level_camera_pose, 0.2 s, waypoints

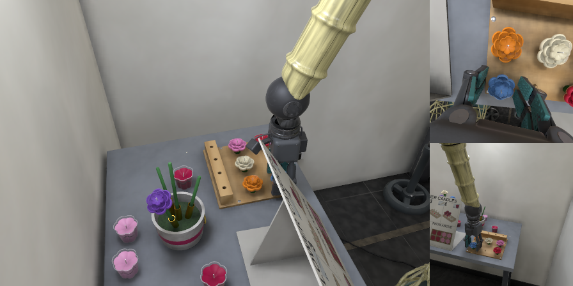R 129 637 606, 1 100 0, -4 0 100, 62. Camera 671, -3 65 76, 100 4 0
R532659401501600500496500600062

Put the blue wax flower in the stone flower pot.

R532660401501600500496500600062
